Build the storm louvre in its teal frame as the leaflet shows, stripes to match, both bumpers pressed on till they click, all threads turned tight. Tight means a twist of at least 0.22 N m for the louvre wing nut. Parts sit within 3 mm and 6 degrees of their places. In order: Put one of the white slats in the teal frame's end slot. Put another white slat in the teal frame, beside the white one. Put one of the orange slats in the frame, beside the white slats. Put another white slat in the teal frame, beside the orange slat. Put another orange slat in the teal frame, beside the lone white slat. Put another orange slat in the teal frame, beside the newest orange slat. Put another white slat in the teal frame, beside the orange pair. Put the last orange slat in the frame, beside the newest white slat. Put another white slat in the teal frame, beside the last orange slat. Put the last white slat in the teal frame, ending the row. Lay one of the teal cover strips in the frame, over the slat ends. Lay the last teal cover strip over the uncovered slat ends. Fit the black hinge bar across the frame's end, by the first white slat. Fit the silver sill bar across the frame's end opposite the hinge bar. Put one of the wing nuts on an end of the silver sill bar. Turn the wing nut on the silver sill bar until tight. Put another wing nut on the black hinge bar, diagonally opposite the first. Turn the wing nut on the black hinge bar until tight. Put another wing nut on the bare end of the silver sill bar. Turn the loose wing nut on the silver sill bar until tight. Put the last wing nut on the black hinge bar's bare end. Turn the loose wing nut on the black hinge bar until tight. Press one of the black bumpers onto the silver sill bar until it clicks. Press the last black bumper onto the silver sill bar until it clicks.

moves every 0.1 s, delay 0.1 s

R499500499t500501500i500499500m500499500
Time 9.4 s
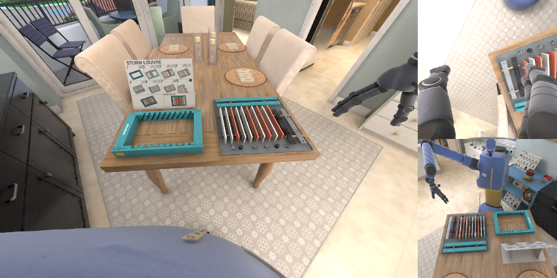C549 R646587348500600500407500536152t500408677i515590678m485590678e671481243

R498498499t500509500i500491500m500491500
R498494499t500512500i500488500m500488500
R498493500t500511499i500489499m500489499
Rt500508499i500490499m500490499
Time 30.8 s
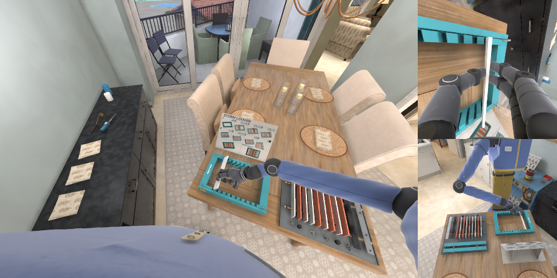C549 R520721349438575521430434528001t500488676i515511678m485511678e661619277

R495509502
R496508503
R496509502501500499500
R493511501503501499500
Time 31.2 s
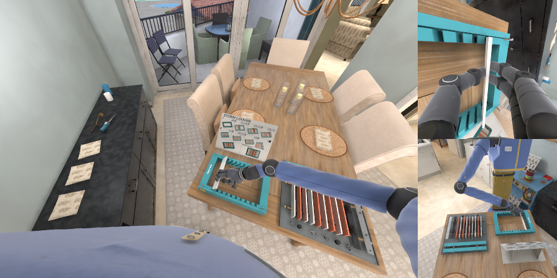C549 R519724350437575521431434528001t500488676i515511678m485511678e660622278

R491513500503502499500
R490514501502502499500
R490513502e493505505
R491511502
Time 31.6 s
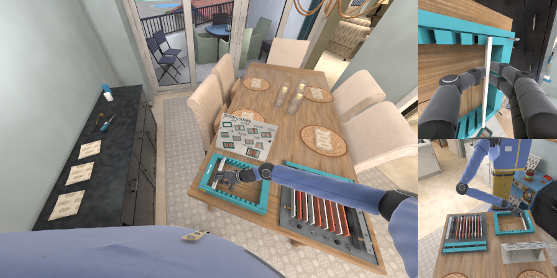C549 R516730351438575524430434528001t500488676i515511678m485511678e657626278

R493510502
R495508501
R496505500
hold
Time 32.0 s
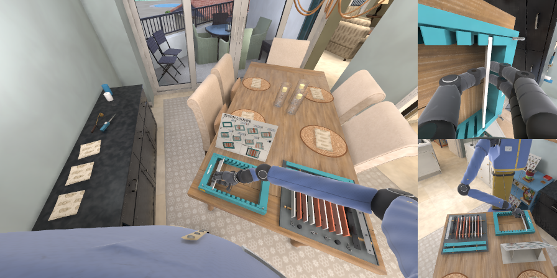C549 R513733351438575524430434528001t500488676i515511678m485511678e654628279

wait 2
Rt500511495i500491496m500491496
R499501500t500501500i500499500m500499500
Rt500499500i500501500m500501500
Rt500498500i500503500m500503500
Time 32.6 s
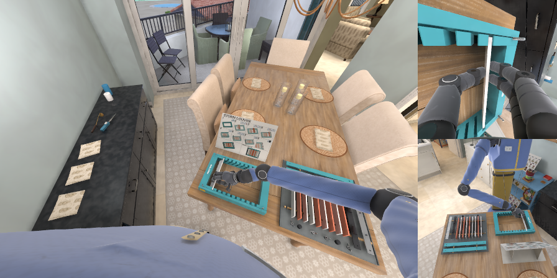C549 R513734351438575524430434528003t500486677i515512678m485512678e654629280

Rt500497499i500504499m500504499
hold
Rt500498500i500502500m500502500
hold
Rt500499500m500501500
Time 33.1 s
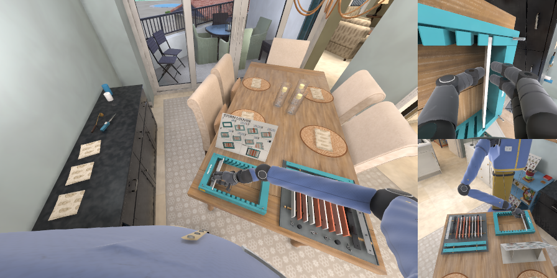C549 R513734351438575524430434527011t500483676i515516678m485516678e654629280

Rt500499500i500501500m500501500
R502496498
R510489495
R520482491500500499500
R530479488499500497500
R538480486498500496500e528470485
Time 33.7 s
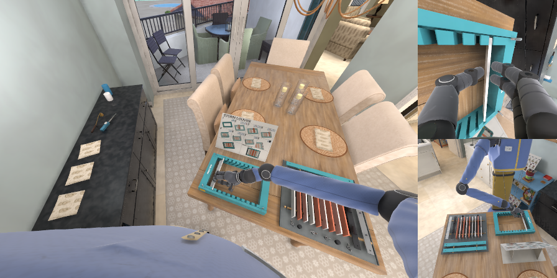C549 R518729349439575524430434528013t500482676i515517678m485517678e658625276

R545486485498499494500e528467485
R548493484497499493500e526469484
R548497484496500492500e523472483
R550498484496500491500e521473483
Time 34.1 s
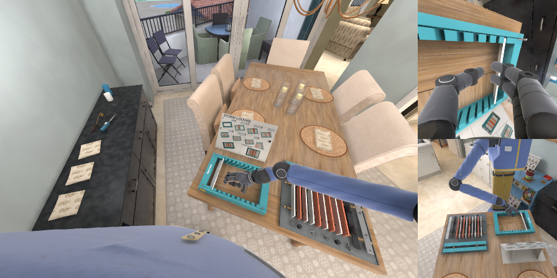C549 R536723343445580522425441529013t500482676i515517678m485517678e669614270

R550498483496499491500e520473483
R549499483496499491500e518474484
R550499484496500491500e517475483
R550499485496500491500e515477483
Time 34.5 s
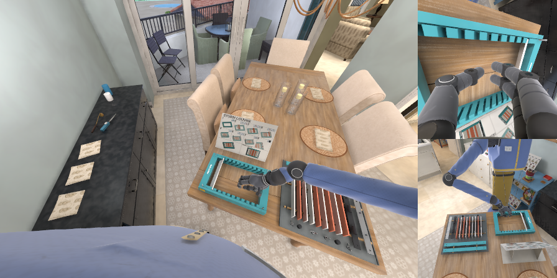C549 R558722336455588518418452532013t500482676i515517678m485517678e677603262

R551498484496500490500e514477483
R550498483496500490500e513477483
R549499483496499491500e512479483
R550499484496499491500e512480482
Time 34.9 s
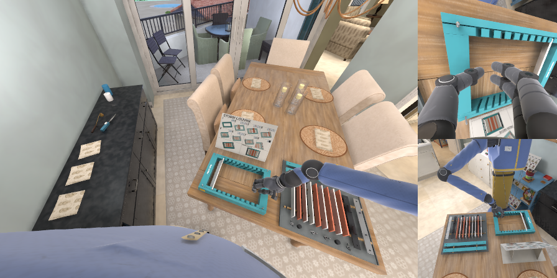C549 R580721329467593514413464534013t500482676i515517678m485517678e683594254

R550499484496500491500e510481483
R551498484496500490500e509482483
R551498483496500490500e508483483
R549498484496500491500e507485484
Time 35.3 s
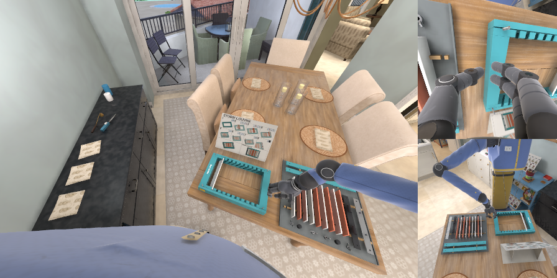C549 R602720322478597509409477535013t500482676i515517678m485517678e688587246

R549499484496500491500e507485484
R546502486496500491500e506488486
R540507487497500492500e503493490
R528513491498500494500
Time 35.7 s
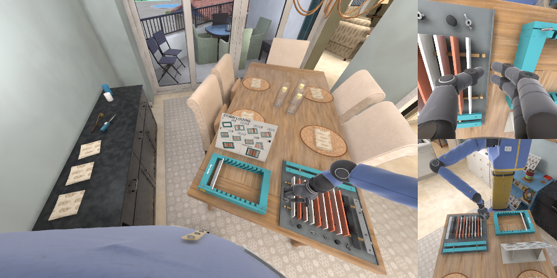C549 R624720315490599504407489536013t500482676i515517678m485517678e690581239

R515517495
R505515498499500498500
hold
hold
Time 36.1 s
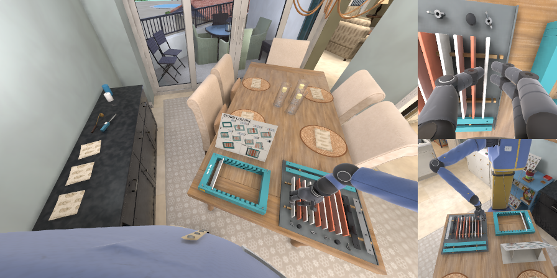C549 R632726313495600501407495536013t500482676i515517678m485517678e690582238

R498500499
hold
hold
hold
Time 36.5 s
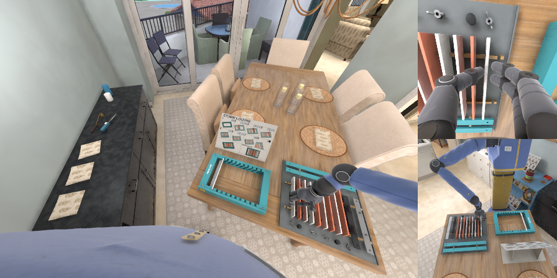C549 R632726312496600501407496536013t500482676i515517678m485517678e690583238

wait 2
R499506500
R498512500500500499500
R498513500
R498511500t500504500i500496500m500497500
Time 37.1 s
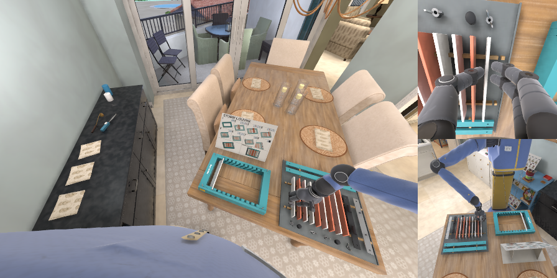C549 R632729313496600501407496536013t500482676i515517678m485517678e690584239

R499509499t500505500m500496500
R499506499i500496500m500496500
Rt500505500i500495500m500496500
R499501499t500499500m500495500
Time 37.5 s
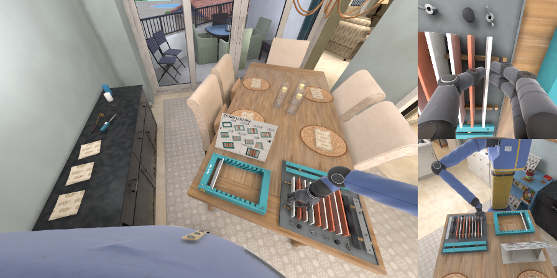C549 R632733313497600501407496536006t500486677i515514678m485514678e689586240

Rt500503498i500498499m500498499
Rt500512494i500492496m500492496
Rt500521490i500487494m500488494
Rt500522489i500485493m500485493
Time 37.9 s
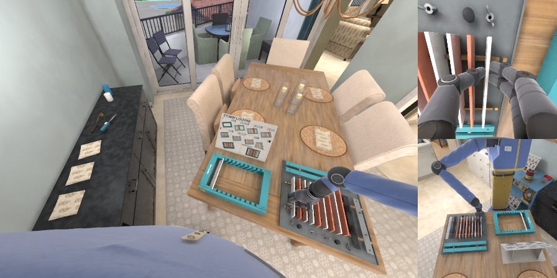C549 R632733313497600501407496536003t500487676i515512678m485512678e689586240

Rt500520490
hold
R498498500
R498491500500501500500i500485493
R499482499
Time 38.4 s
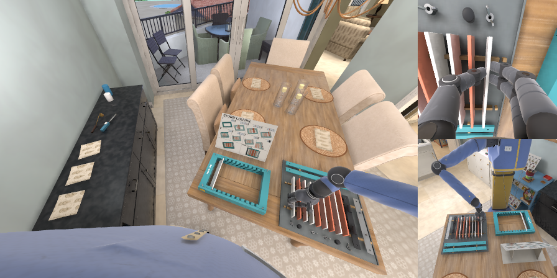C549 R632733313497600501407496536001t500488676i515512677m485512677e689586240

R499470499e505481494
R496463500e505480494
R485463504500500501500e504484497
R472469507501500504500e501490502
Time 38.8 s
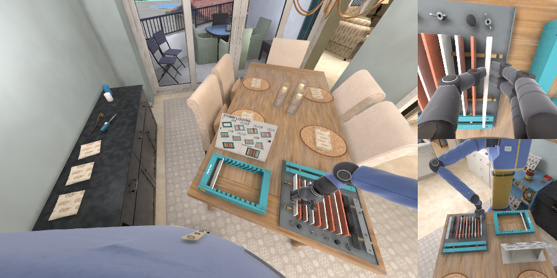C549 R631721313496600502407496537001t500488676i515512677m485512677e691580238

R459481513502500507500e499496509
R452494514502500508500
R450500516502500509500
R449500515503500509500
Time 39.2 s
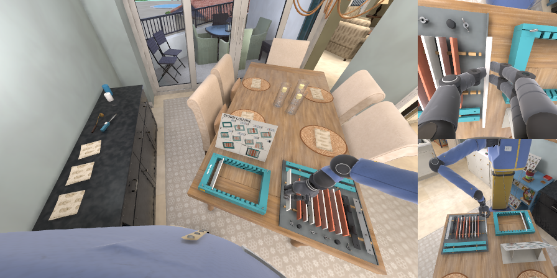C549 R616712318488599504408488537001t500488676i515512677m485512677e690579242

R449500515503499509500
R448499515504499510500e494510514
R449499515504500510500
R449500515503500509500
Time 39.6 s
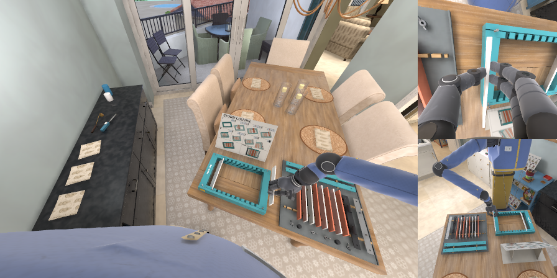C549 R594712324475597508410474536001t500488676i515512677m485512677e687585250

R449500516503500509500
R449500516504500510500e491514514
R450500516504500510500
R449500515504500510500
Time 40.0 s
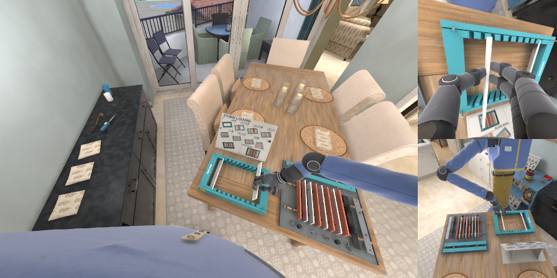C549 R573712331463592512414461534001t500488676i515512677m485512677e682592259

R449500515504500509500
R449500515504500509500e487519515
R449501515504500509500e485519516
R451503514503500509500e485520514
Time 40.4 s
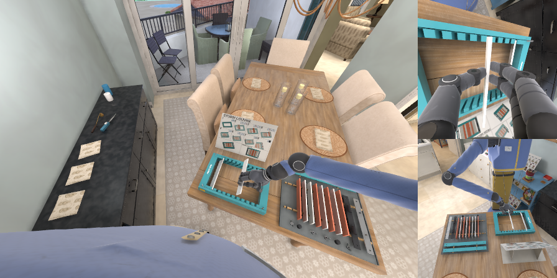C549 R551712338451586516420449532001t500488676i515512677m485512677e676601267

R456509513503500508500e484521513
R464514511502500505500e484522511
R474517507502500503500e486519508
R483515505
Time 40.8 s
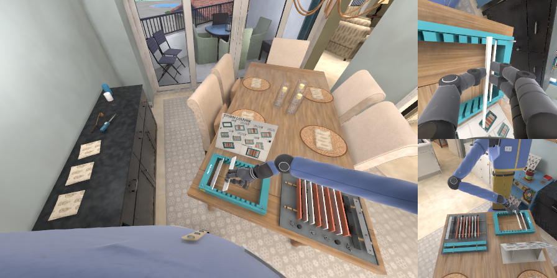C549 R532715344443580518426440530001t500488676i515512677m485512677e668610274

R492509502
R497503500
R499501499
hold
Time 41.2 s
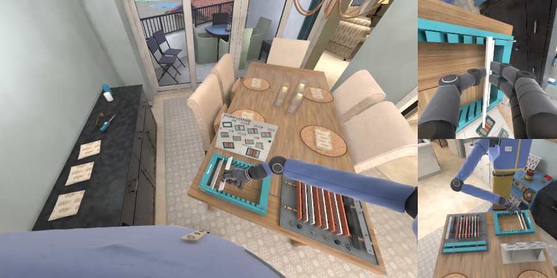C549 R528719346442579519427439530001t500488676i515512677m485512677e665614276

hold
hold
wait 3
R499504499501500502500
R498507500503501504500
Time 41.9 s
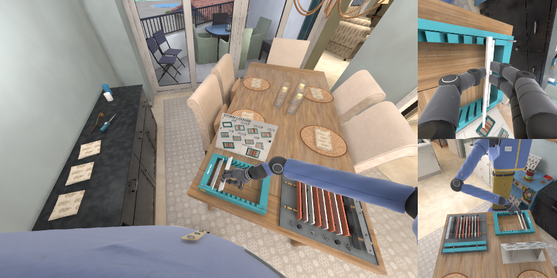C549 R528719346442579519427439529001t500488676i515512677m485512677e665614276

R498508500502501503500
R498507501
R496508502
R495509502
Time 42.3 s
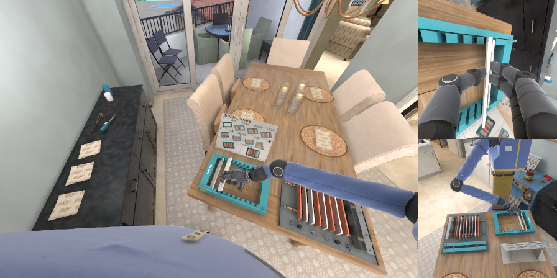C549 R527721346439576521429435529001t500488676i515512677m485512677e665617273

R496509502
R496509502501500500500
R493511501502501499500
R490512500503502499500
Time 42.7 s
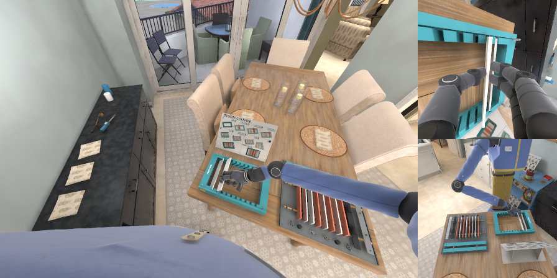C549 R526725347439576521429435528001t500488676i515512677m485512677e663620274

R489513501503502499500
R490513502
R492512502e494503506
R493510502e495501506
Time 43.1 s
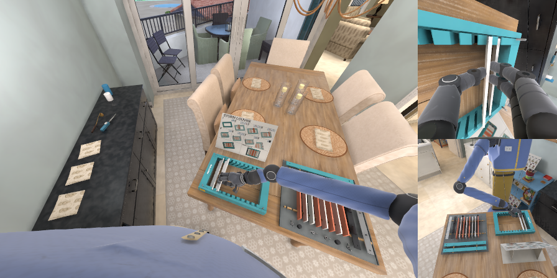C549 R522730348440576525429435528001t500488676i515512677m485512677e660624274

R494507502e496502503
R496505501
hold
hold
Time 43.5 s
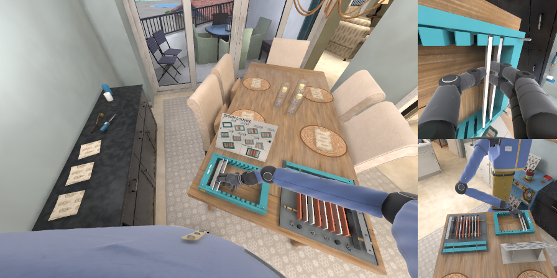C549 R520734349440576525429435528001t500488676i515512677m485512677e658626276

hold
Rt500510496i500492497m500492497
Rt500499500i500499500m500499500
Rt500499500i500501500m500501500
Rt500498500i500503500m500503500
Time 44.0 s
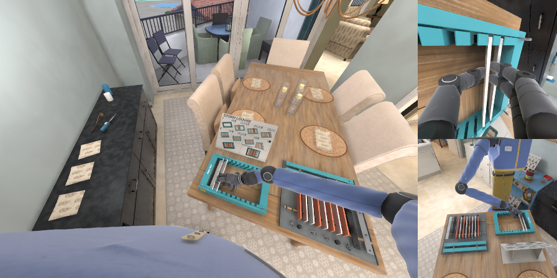C549 R520734349440576525429435528004t500486676i515512678m485512678e658626276

R499501499t500498499
hold
hold
Rt500499501i500501500m500501500
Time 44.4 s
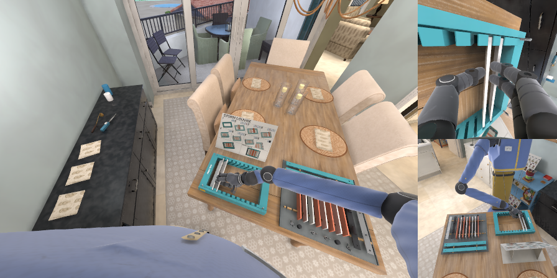C549 R520734349440576525429435528008t500484675i515515678m485515678e658626276

Rt500498501m500502500
Ri500502500
R503496498
R510488495
R520481492499500499500
R529478488499500498500
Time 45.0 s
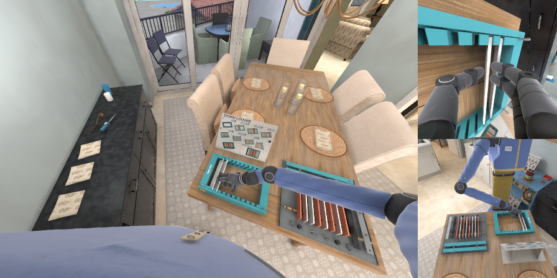C549 R523732348440576525429435528012t500482676i515517678m485517678e660625274

R538480486498500496500e527470484
R545487483497499494500e526468484
R548492484497499493500e524470482
R549496484496500492500e522472481
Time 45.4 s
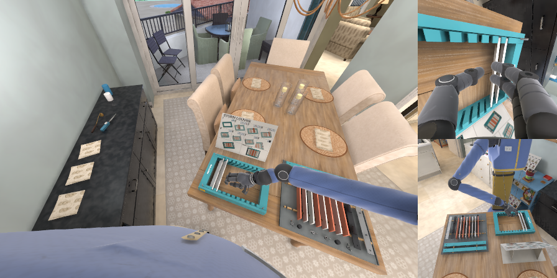C549 R538723342445580523426440529012t500482676i515517678m485517678e670614267

R550498484496500492500e520473481
R550498483496499491500e518474482
R551499483496499491500e517475481
R549499484496500491500e515476482
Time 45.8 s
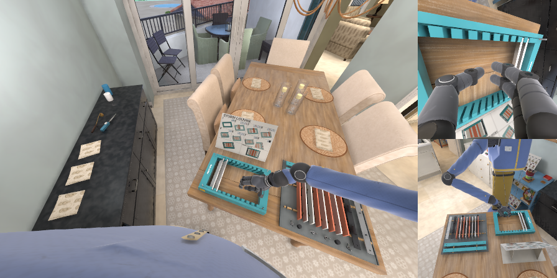C549 R560722335454587519419450532012t500482676i515517678m485517678e679603258

R550499483496500491500e515476481
R550498483496500491500e513478481
R550499483496500491500e512479481
R551498484496500491500e511478482
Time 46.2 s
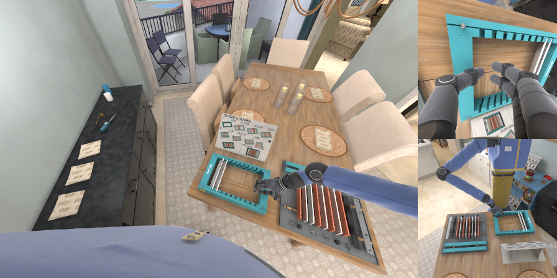C549 R582721328465592515414462534012t500482676i515517678m485517678e685594250

R550499484496500491500e510480482
R549498484496500491500e509482482
R550499483496500491500e508484481
R550499484496499491500e508483482
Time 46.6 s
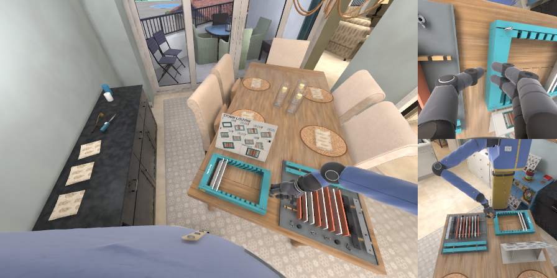C549 R604720321476597510410474536012t500482676i515517678m485517678e689586242

R550498484496500491500
R549498484496500491500
R546502485496500492500
R540507487497500493500
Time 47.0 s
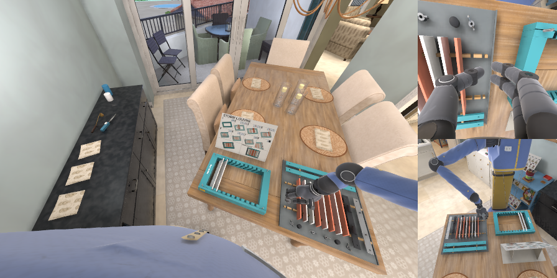C549 R626719314488599505408487537012t500482676i515517678m485517678e691580233

R529513491498500494500e501497496
R515517495
R504515498
R499508499
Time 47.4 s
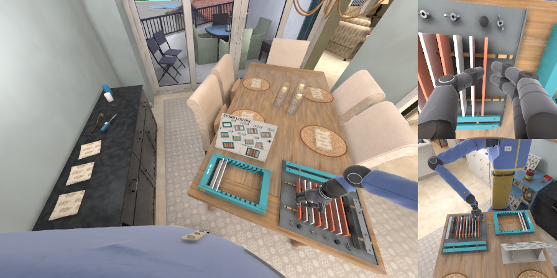C549 R639724310494600502407494537012t500482676i515517678m485517678e692580231

R498501500500500499500
hold
hold
hold
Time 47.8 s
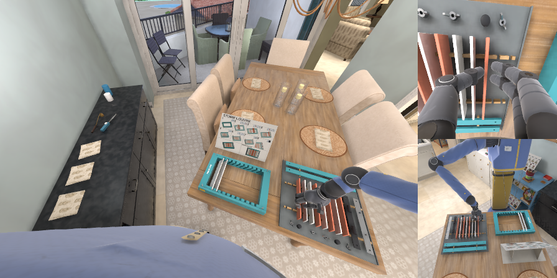C549 R640726309495600501407495537012t500482676i515517678m485517678e692581232

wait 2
R499506500500500499500
R499512499500500498500
R499514499
R499512499t500504500i500496500m500496500
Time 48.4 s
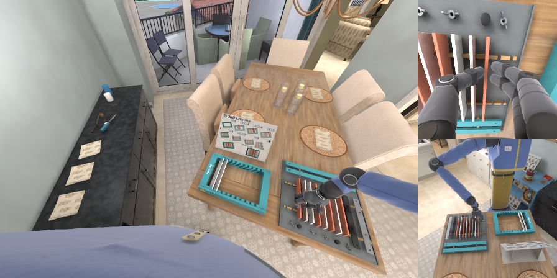C549 R640729310497600501407496537012t500482676i515517678m485517678e691582233

R498509499
R498506499t500504500i500496500m500495500
R499503500t500504500i500496500m500495500
Rt500499500i500495500m500500501
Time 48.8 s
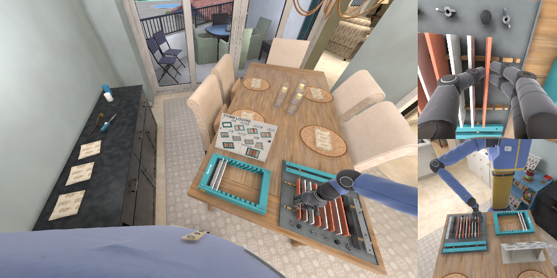C549 R639733309497600501407497537006t500486676i515514678m485513678e690584234

Rt500503499i500498499m500497499
Rt500512495i500493497m500491496
Rt500520490i500487494m500485493
Rt500521489i500485493m500484492
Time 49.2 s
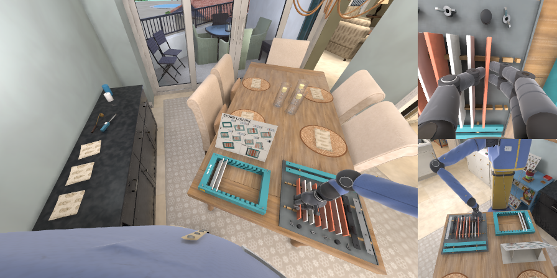C549 R640733310497600501407497537003t500487676i515512678m485512678e690585234

Rt500521490i500484493m500483493
Rt500520490
R499498499
R499491499
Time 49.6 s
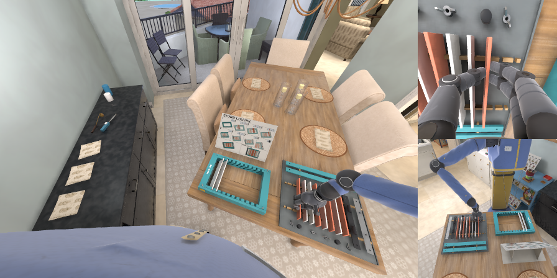C549 R640733310497600501407497537001t500488676i515512678m485511678e690585234

R499482499
R498470499e505482492
R496462500
R485463504500500502500
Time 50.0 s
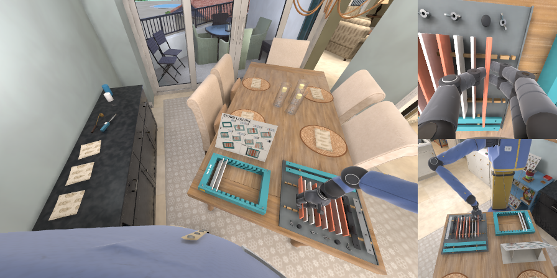C549 R639723309497600502407497537001t500488676i515512678m485511678e691580232

R471470508501500505500
R459482512501500507500
R452494514502500508500e497505514
R448500516503500509500e495509517
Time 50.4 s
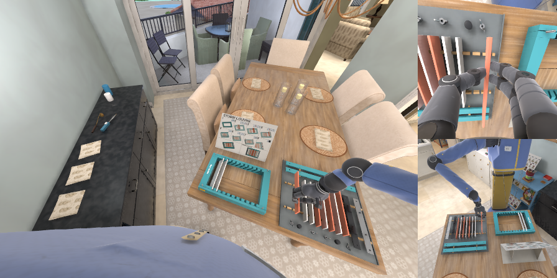C549 R626712314489599503408489537001t500488676i515512678m485511678e692577233

R449500515503500509500e495510515
R448499515503500510500e495509515
R448499515503500510500
R449500515504499509500
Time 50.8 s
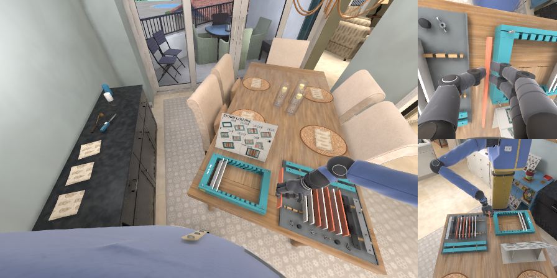C549 R604712321477597507410476536001t500488676i515512678m485511678e690582241

R448500515504499509500
R448500516503500510500e493514515
R448501515503500510500e492514516
R449500516504500509500e491516515
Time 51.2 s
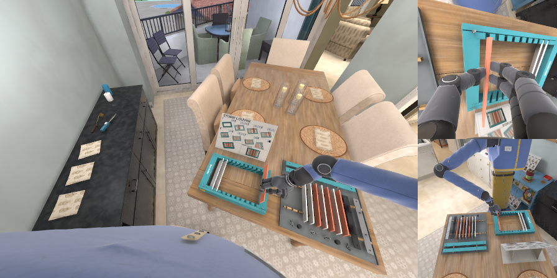C549 R582712328464593511414463534001t500488676i515512678m485511678e686588250

R449500516504500509500e490517515
R449500516504500510500e489518515
R449500515504500510500e488519514
R448501514504500509500e487521515
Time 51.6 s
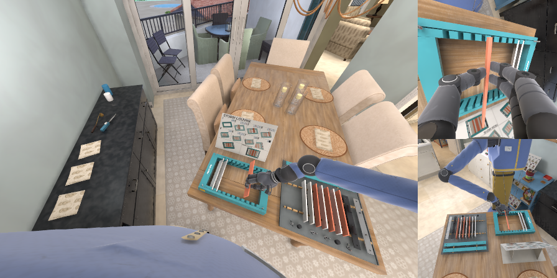C549 R561712335452587515419450532001t500488676i515512678m485511678e681596258

R449502515503500509500e485522516
R456508514503500507500e485522514
R464514512503500505500e485520513
R473517507
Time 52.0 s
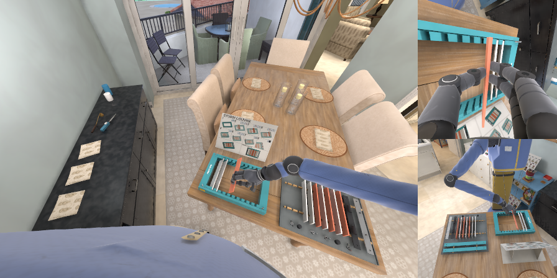C549 R541714341443580518425441530001t500488676i515512678m485511678e674605267

R484515505501501501500
R492510501
R497504500
hold
